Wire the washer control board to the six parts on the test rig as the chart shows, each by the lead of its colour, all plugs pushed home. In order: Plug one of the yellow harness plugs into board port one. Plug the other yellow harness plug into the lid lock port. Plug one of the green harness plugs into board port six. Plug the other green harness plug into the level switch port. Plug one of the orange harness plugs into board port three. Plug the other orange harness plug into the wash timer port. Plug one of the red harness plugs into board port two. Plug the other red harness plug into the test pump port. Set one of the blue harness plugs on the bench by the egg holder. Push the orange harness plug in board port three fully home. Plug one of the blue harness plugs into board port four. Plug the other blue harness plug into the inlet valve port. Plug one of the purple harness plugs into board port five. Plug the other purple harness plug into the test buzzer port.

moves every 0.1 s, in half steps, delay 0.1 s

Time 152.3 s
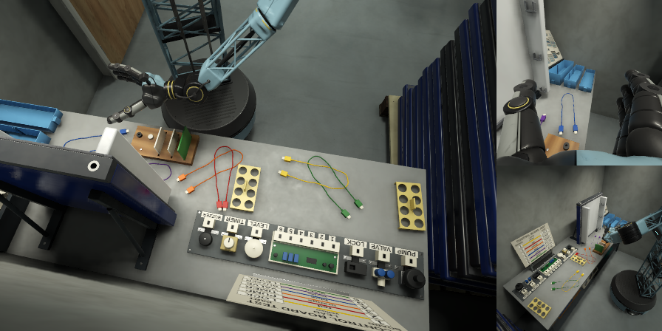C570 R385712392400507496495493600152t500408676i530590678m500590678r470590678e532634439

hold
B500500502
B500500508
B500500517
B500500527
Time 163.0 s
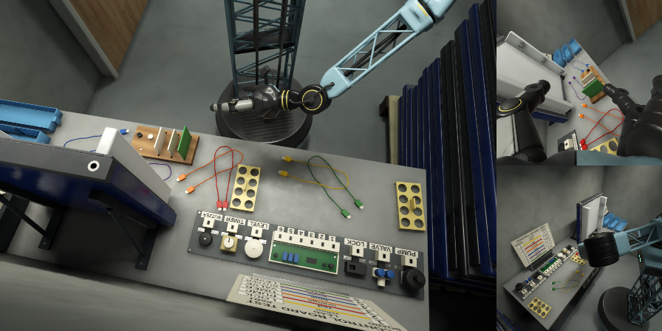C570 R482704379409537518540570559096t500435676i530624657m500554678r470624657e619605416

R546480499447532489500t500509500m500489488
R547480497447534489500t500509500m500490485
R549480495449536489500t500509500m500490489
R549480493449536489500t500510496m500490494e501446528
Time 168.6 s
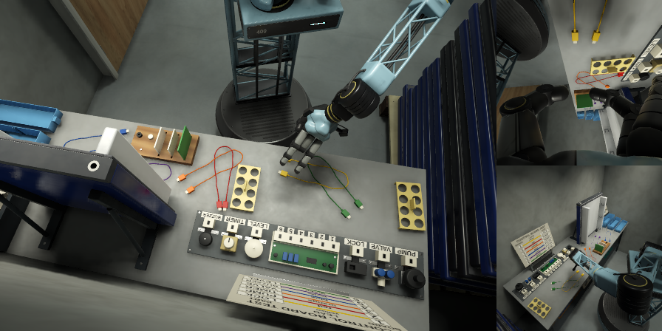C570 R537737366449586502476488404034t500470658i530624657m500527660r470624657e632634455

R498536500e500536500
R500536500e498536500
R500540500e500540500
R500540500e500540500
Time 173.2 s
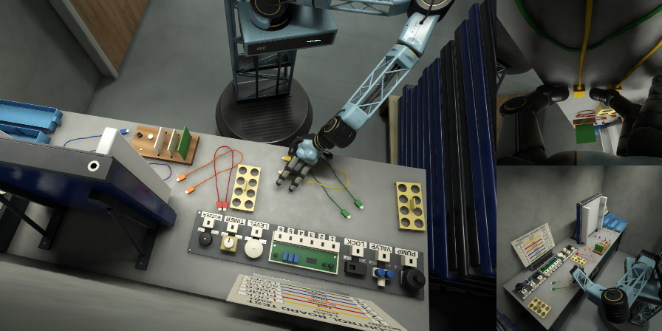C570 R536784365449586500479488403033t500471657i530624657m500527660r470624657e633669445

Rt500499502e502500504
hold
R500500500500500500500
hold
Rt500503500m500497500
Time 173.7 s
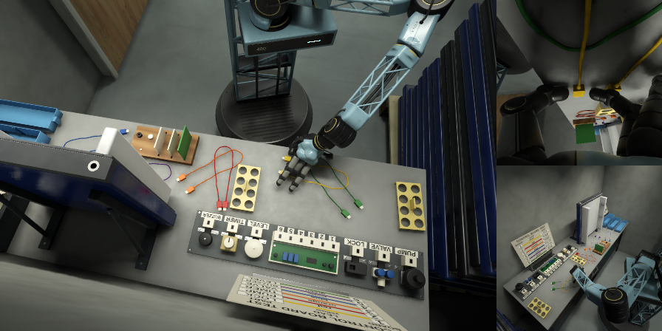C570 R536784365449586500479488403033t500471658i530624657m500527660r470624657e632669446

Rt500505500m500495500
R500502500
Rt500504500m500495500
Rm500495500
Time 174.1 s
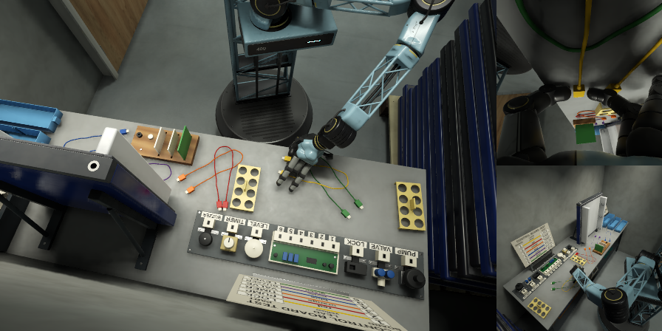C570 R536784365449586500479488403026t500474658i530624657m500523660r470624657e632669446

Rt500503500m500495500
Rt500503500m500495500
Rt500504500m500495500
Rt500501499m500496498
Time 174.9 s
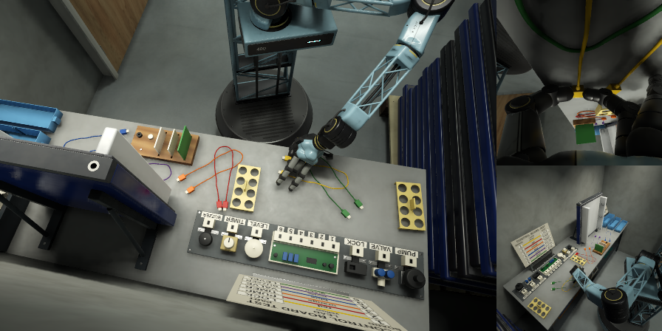C570 R536784365449586500479488403014t500479657i530619661m500516658r470619661e632669446

Rt500508497i500492506m500487495r500492506
R500502500t500508496i500492505r500492505
Rt500510495i500492505m500484492r500492505
Rt500512493i500492505m500481489r500492505
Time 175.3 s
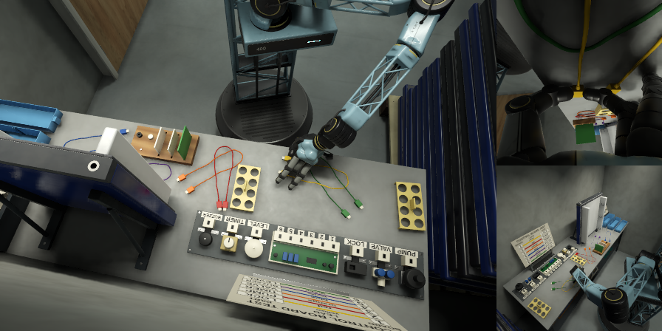C570 R537784365449586500479487403014t500479657i530613666m500516660r470609669e633669446

R498504502t500514492i500492505m500479487r500492505
Rt500516491i500492505m500476485r500492505
Rt500517490i500492505m500474483r500493503
Rt500518489i500492505m500473482r500496502
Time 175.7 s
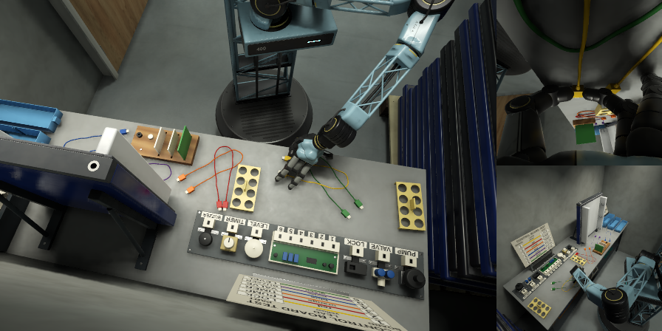C570 R536784365449586499479487403013t500479657i530611667m500515659r470600674e633669446

Rr500497501
Ri500492505r500498501
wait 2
Ri500513490r500515492
Ri500516487r500518490
Ri500516487r500517489
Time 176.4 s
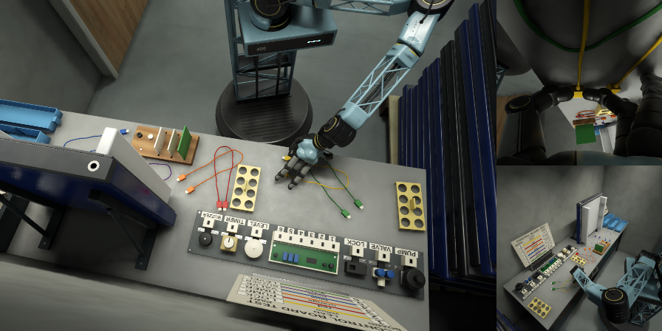C570 R536784365449586499479486403013t500479657i530611667m500515659r470596676e633668446

R500504500i500511490r500516488
Ri500502498r500515488
Ri500498502
hold
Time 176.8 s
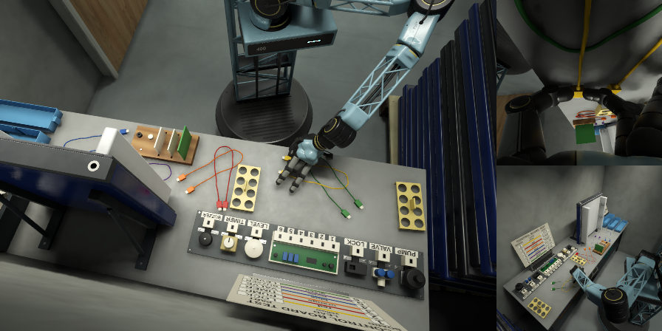C570 R536784365449586500479488403013t500479657i530629653m500516659r470619662e632669446

hold
hold
R500496500
R500488500500500498500
R503474492501500494500
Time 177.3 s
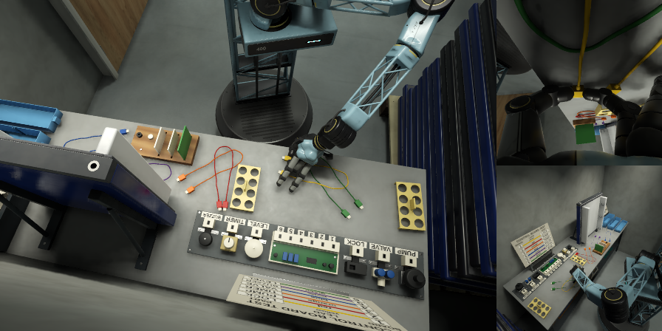C570 R536784365449586500479488403013t500479657i530626656m500516659r470626656e632668446

R508464481499502488500
R520458464500506478500e468432461
R529456449501510468500e450416439
R537460429500512456500e424398412
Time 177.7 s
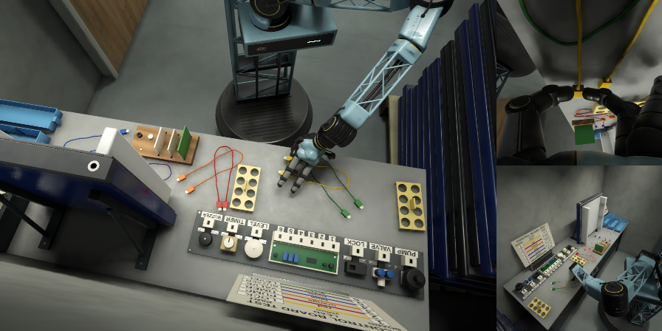C570 R539778361456590501477489403013t500479657i530626656m500515659r470626656e629659442

R545466414499512446500e406400396
R549470406498510440500e400418394
R552474403498508440500e396432397
R550474400496504439500e387440398
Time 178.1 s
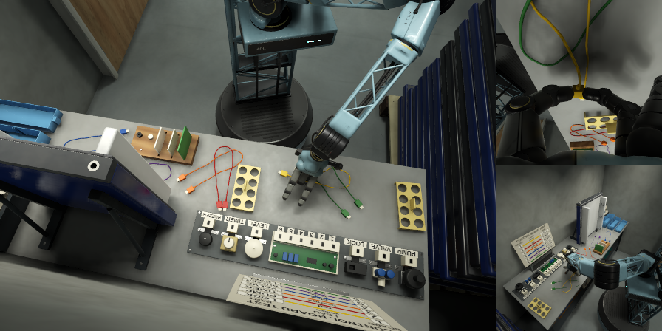C570 R548771346488599503468499405013t500479657i530626656m500515659r470626656e613641424

R550476396494502439500e385454400
R551476392490502439500e387472404
R551478388488500439500e389490407
R548478384486498440500e389506407
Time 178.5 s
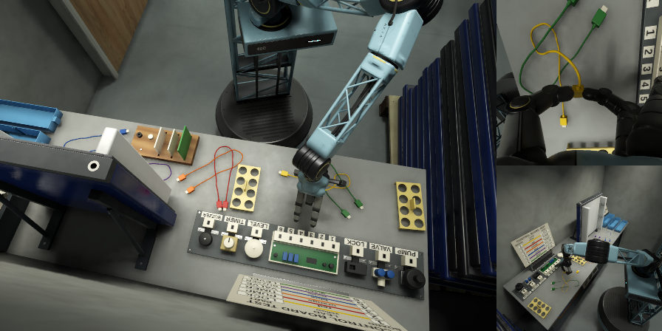C570 R559766325527596499468508406013t500479657i530626656m500515659r470626656e592633405

R546478378482496440500e388520409
R542478376480496440500e392538411
R536482377478496442500e396554415
R529490386477496447500e405564424
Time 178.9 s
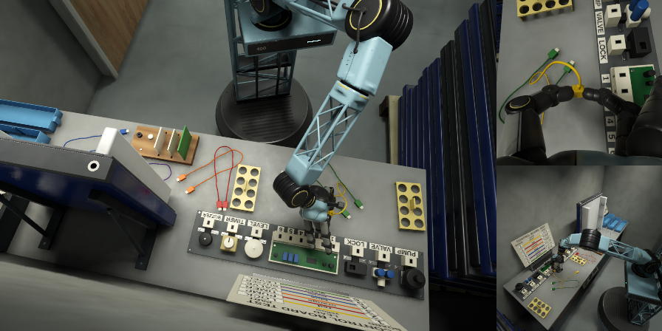C570 R568761301561579492474510404013t500479657i530626656m500515659r470626656e571637387

R522502402478498456500e418570434
R515514425481498466500
R509520449486500475500
R505522470490502483500
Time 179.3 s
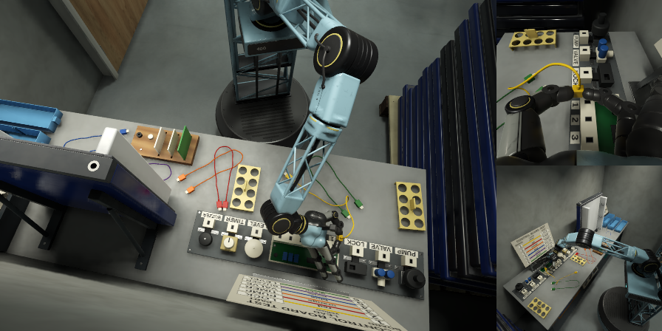C570 R573759281581557485480503402013t500479657i530626656m500515659r470626656e556650374

R503522488
R502516498
hold
R500502500
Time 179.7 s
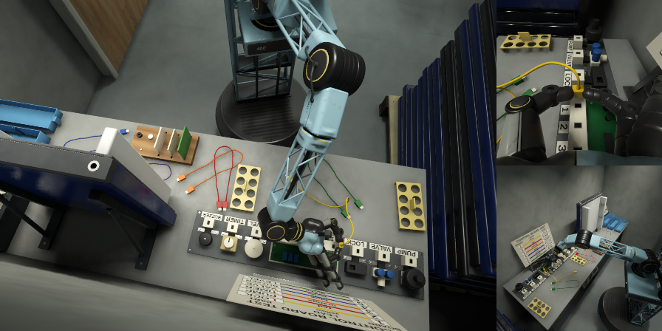C570 R574763277585550483480500402013t500479657i530626656m500515659r470626656e551656371

hold
hold
R498502500
R494504501
R490506501500502500500
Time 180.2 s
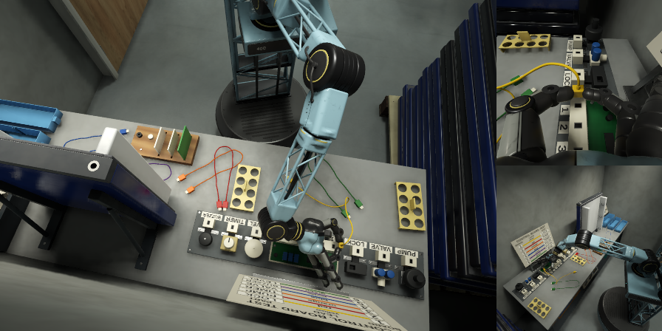C570 R574764277585550482479500402013t500479657i530626656m500515659r470626656e551656371

R490506501500504502500
R490506499
R490506499
R488508501500502500500
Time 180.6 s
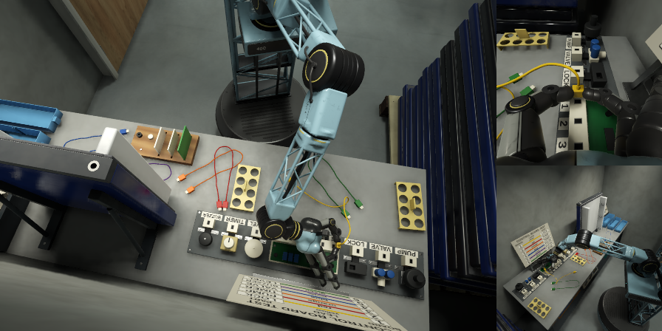C570 R573765277584550481478500402013t500479657i530626656m500515659r470626656e551656371

R490508501
R494508501500502500500
R496510500e506512499
R500512500e506512499
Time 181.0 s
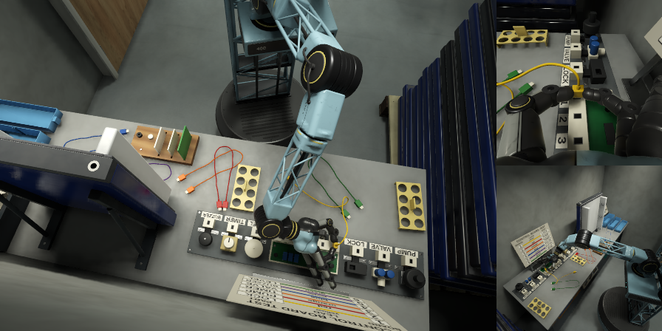C570 R570767277584550480477500403013t500479657i530626656m500515659r470626656e550657370

R502512500
R500500500
hold
hold
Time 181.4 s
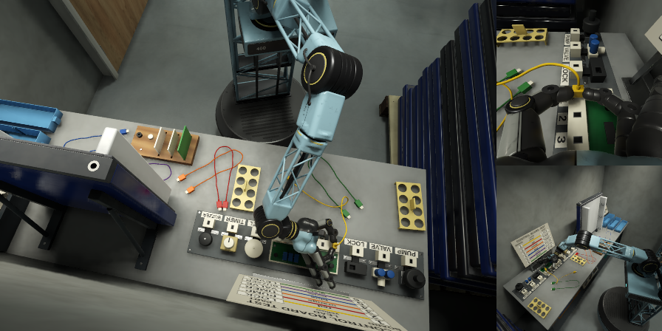C570 R570767277584550480477500403013t500479657i530626656m500515659r470626656e550658370

hold
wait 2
R500500500
R500504500
R500510500
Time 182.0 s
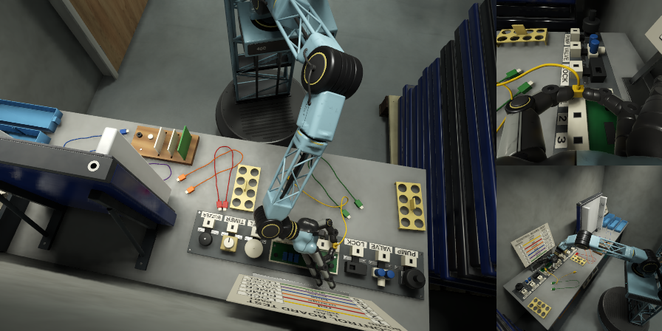C570 R570767277584550480477500403013t500479657i530626656m500515659r470626656e550658370

R500514500
hold
R500510500
hold
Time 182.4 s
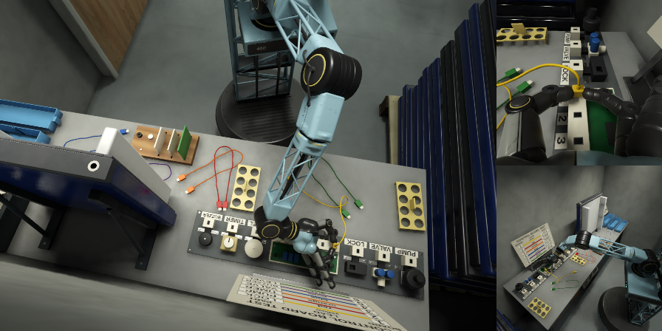C570 R570769277584550480477500403013t500479657i530626656m500515659r470626656e550659370

hold
R498508500
R500512500
R500516500
R502520500
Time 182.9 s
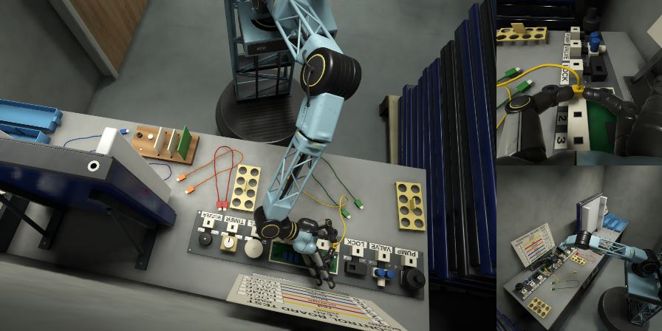C570 R570769277584550480477500403013t500479657i530626656m500515659r470626656e550659370

R502524498
R502526498
R502528498
R502526500
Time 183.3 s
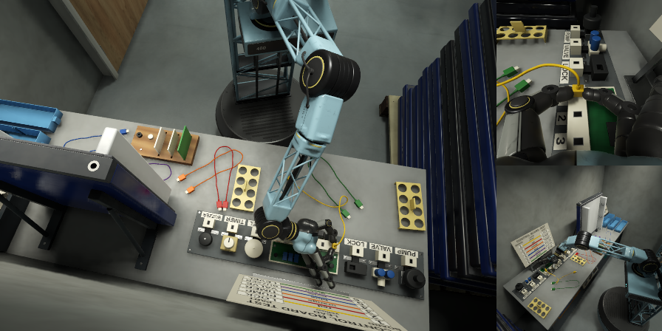C570 R571770277584550480477500403013t500479657i530626656m500515658r470626656e550660369

hold
hold
R500510500
R500496500e508494505
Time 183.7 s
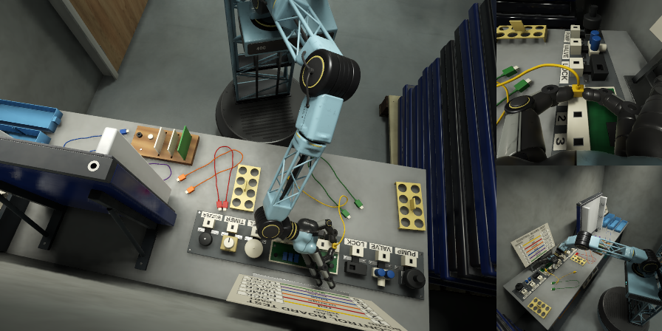C570 R571770277584550480477499403013t500478657i530626656m500515658r470626656e550660369

R500494500
hold
hold
Rt500514492m500479487
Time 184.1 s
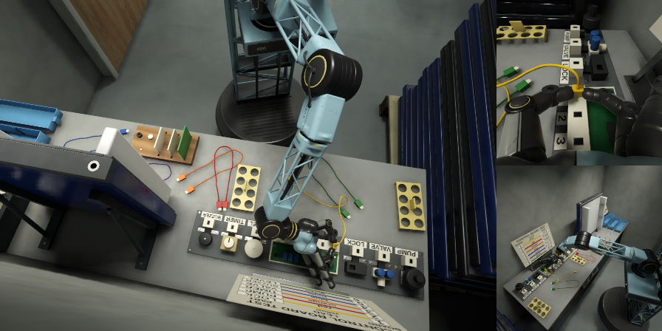C570 R571770277584551480477500403013t500479657i530626656m500515659r470626656e551659370

Rt500505498m500492497
Rt500499500m500499500
Rm500501500
Rt500499499
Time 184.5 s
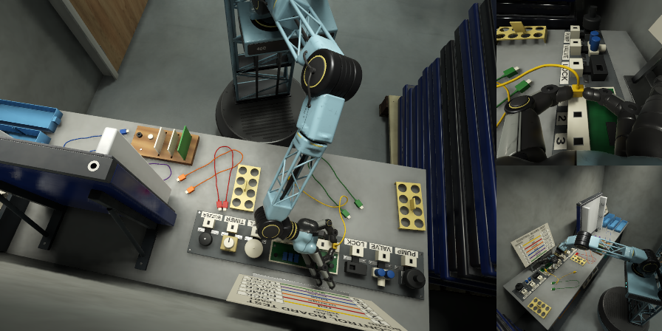C570 R571770277584550480476500403016t500477658i530626656m500516660r470626656e550659370

Rm500501499
Rt500497499m500502499
Rt500493500m500508500
Rt500491500i500499501m500511500r500499501
Rt500495501m500508501
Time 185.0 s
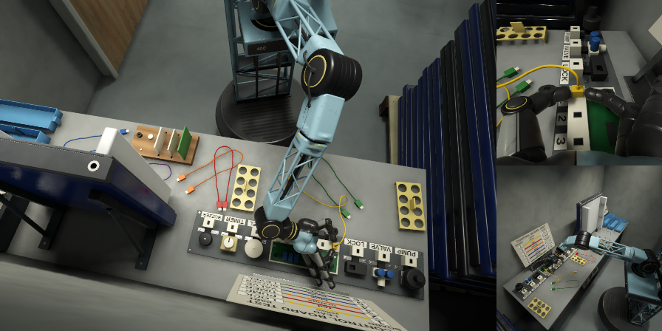C570 R571770277584550480477500403026t500473657i530626656m500522659r470626656e550659370

Rt500499501
Rr500499501
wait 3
R494494501500502500500
R485488505
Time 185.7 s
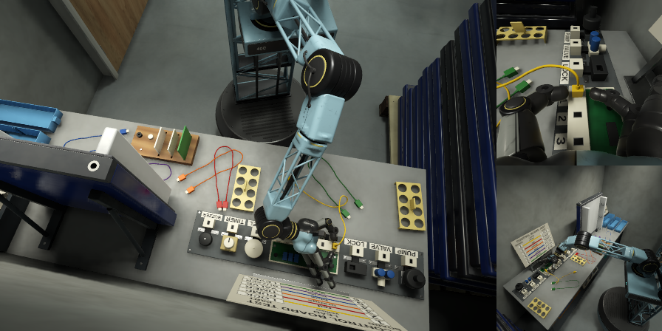C570 R571770277584550480477500403034t500470658i530625657m500527660r470625657e550659370

R471478507500502500500
R459472510500502500500
R450456513502504502500
R448444521501504506500e498446518
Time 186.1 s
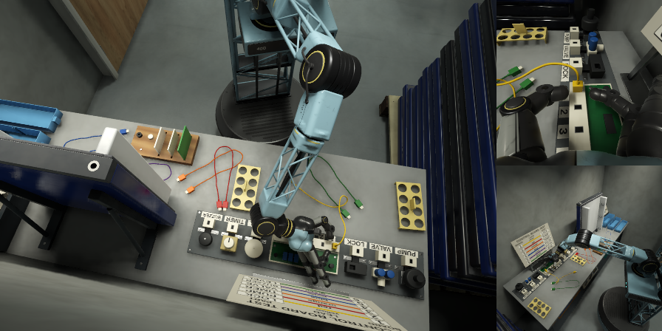C570 R565766278584550478475500403034t500470658i530625657m500527660r470625657e548655370

R451442531505508515500
R456452542508510525500
R469468553510514537500
R476484564515516548500
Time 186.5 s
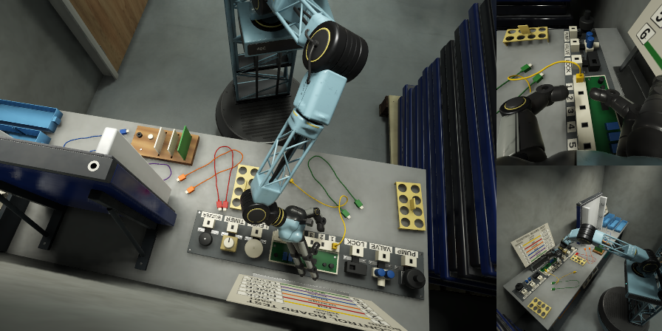C570 R555756284577558475469500405034t500470658i530625657m500527660r470625657e551642376

R480500576519520556500e582414584
R480508584522522560500e562408588
R477508592524522563500e549412589
R477508592526522561500e552430584
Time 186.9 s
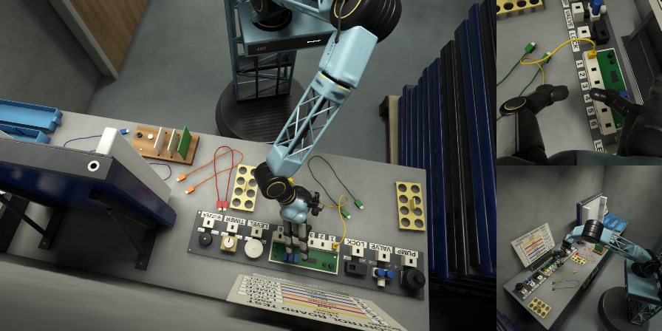C570 R550756299550583474456498410034t500470658i530625657m500527660r470625657e564625391

R479508588528522559500e561458572
R480510584529520557500e572486561
R482514581529518555500e582514548
R482520579531518553500e593540537
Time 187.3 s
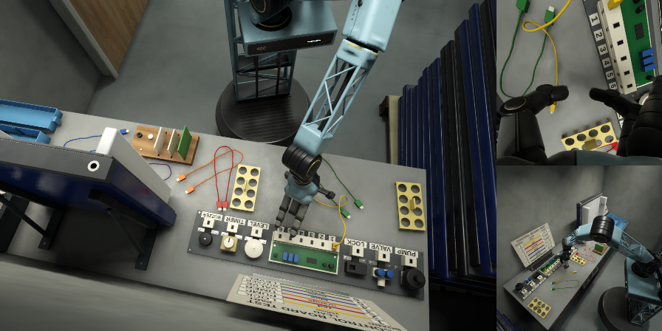C570 R545758317512598486444495417034t500470658i530625657m500527660r470625657e574614405

R482528577533520551500e596566522
R481538574537520552500e584580506
R481546566535520550500e561582490
R483552555530516543500e550588481
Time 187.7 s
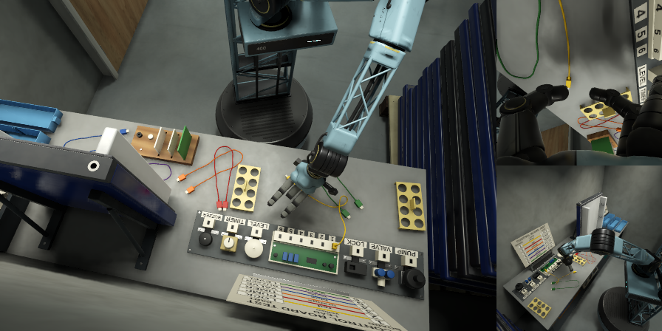C570 R540763333479597509435493424034t500470658i530625657m500527660r470625657e590623410

R488552539523512532500e546588480
R493550527516508522500e540578486
R496542516509504513500
R497530508
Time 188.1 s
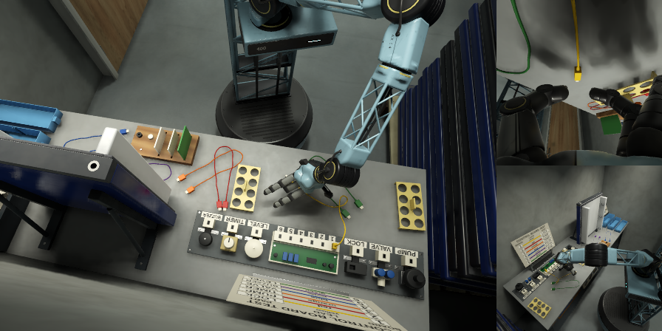C570 R538773342459587527430489429034t500470658i530625657m500527660r470625657e598639407

R500518502500500502500
hold
hold
hold
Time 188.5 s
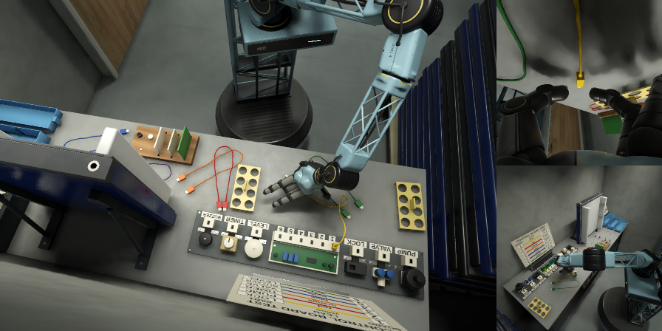C570 R537777343457586528430488430034t500470658i530625657m500527660r470625657e600644406

hold
R498502498500502500500
R496504496500504500500
R497508494500506500500
R498510496
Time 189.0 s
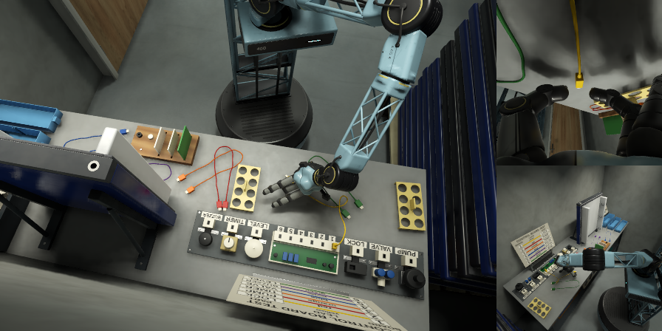C570 R537777342457586529429488431034t500470658i530625657m500527660r470625657e600644405

R500512500
R500512502
R500512500
R500512500
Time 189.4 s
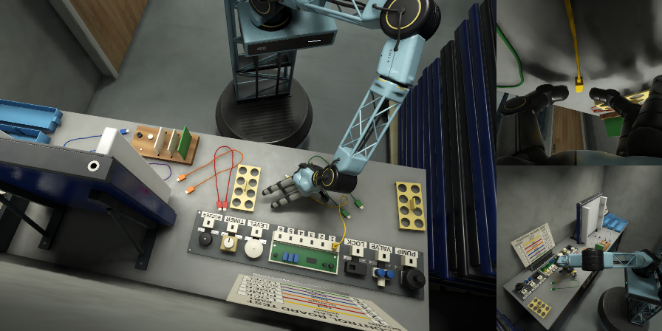C570 R537780342458586529428488432034t500470658i530625657m500527660r470625657e599646404

R500512500
R498512500
R498512500
R498512500
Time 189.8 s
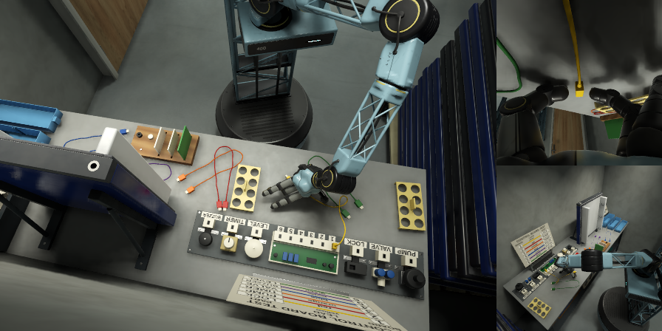C570 R537782342458586529428488432034t500470658i530625657m500527660r470625657e600648403

R500512500
R500512500
R500498500
hold
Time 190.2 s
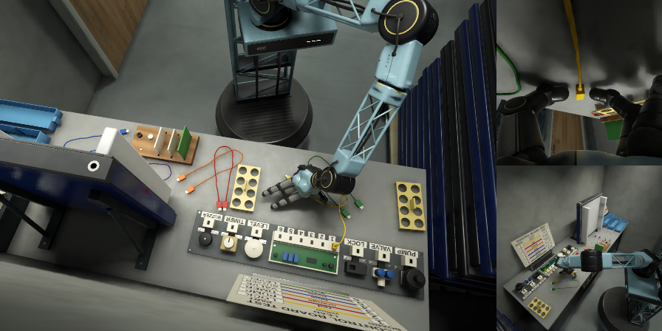C570 R537784342458586530428488432033t500471657i530625657m500527660r470625657e599649402

hold
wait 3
Rt500503500m500497500
Rt500505500m500495500
Rt500505500
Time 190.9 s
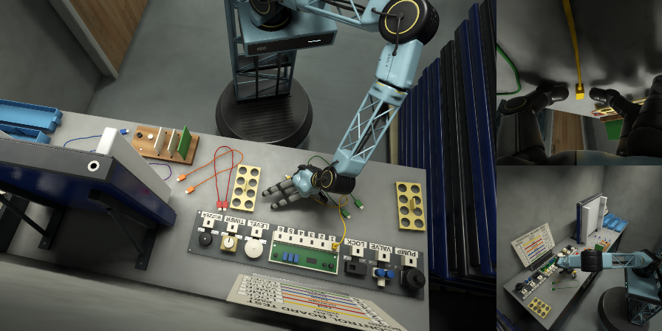C570 R537783342458586529428488432033t500471658i530625657m500527660r470625657e599648403

Rt500504500m500495500
Rt500503500m500495500
Rt500503500
Rt500503499m500495500
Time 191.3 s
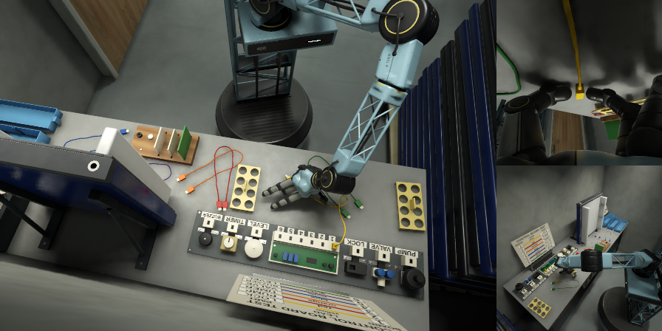C570 R537783342458586529428488432022t500476658i530625657m500521660r470625657e599648403

Rt500504499m500495500
Rt500504500
Rt500504500m500495500
Rt500504500m500500501
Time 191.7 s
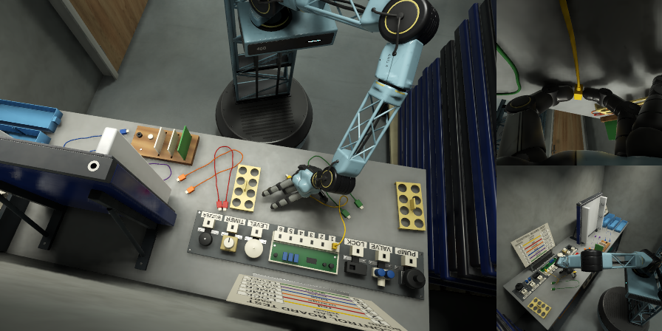C570 R537783342458586529428488432013t500479658i530625657m500515660r470625657e599648403

Rt500504497i500497503m500491495r500498501
Rt500511493i500493506m500480487r500495504
Rt500516489i500493506m500471479r500493506
Ri500492506m500473481r500492506
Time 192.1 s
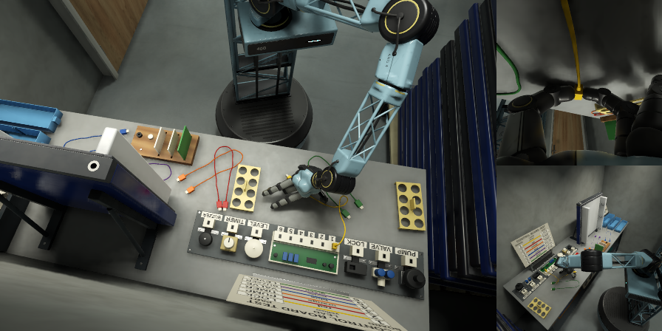C570 R537783342458586529428488432008t500482657i530622659m500513659r470622659e599648403

Rt500517490i500492506m500472481r500492506
R500498500t500517491i500492506r500492506
Ri500492505r500492505
R500498500i500492505r500492505
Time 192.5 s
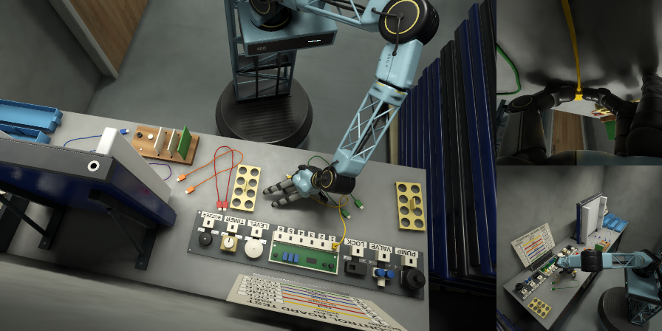C570 R537783342458586529428488432007t500483657i530613666m500513659r470613666e599648403

R500498500i500492505r500492505
Ri500492505r500492505
Ri500492505r500492504
hold
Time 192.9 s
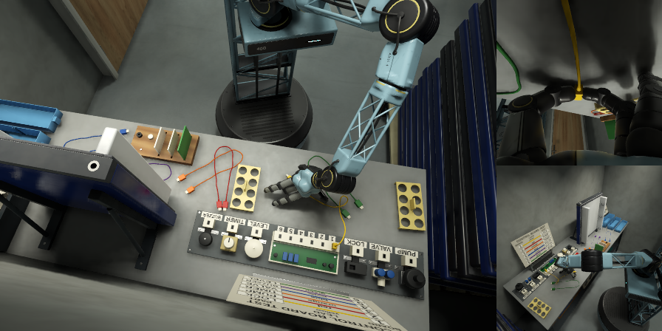C570 R537783342458586529428487432007t500483657i530608670m500513659r470603673e600648403

hold
Ri500513491r500516490
Ri500516488r500517490
Ri500516487r500517489
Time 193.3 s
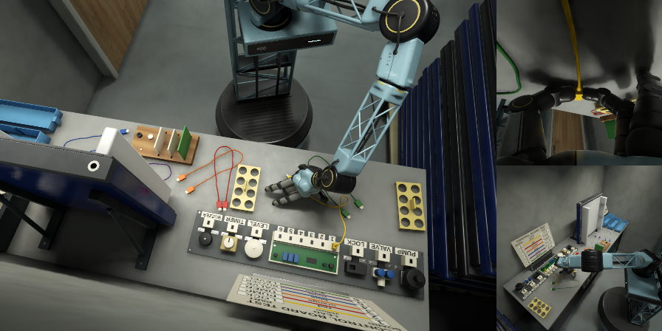C570 R537783342457586529428487432007t500483657i530607671m500513659r470598675e600648403

Ri500510491r500514489
Ri500507494r500512490
hold
Ri500503497
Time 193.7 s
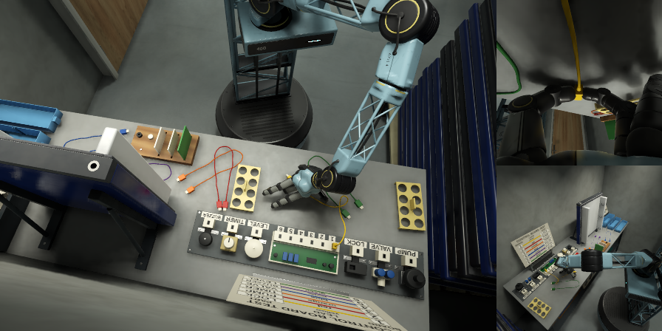C570 R537783342458586529428488432007t500483657i530622659m500513659r470622659e600648403

Ri500501499
hold
hold
R500492500
R500482498
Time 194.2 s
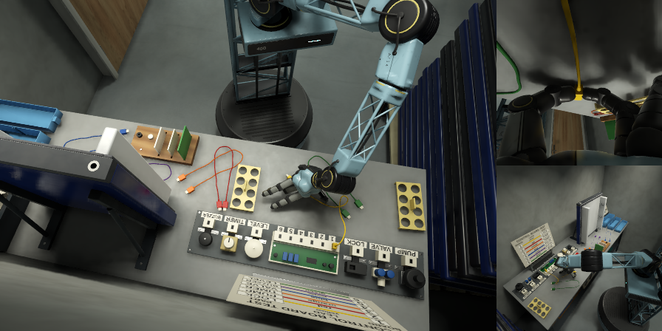C570 R537783342458586529428488432007t500483657i530625656m500513659r470625656e599648403

R507470491494500499500
R514464479486502497500
R530458463477506494500
R541456448467508493500
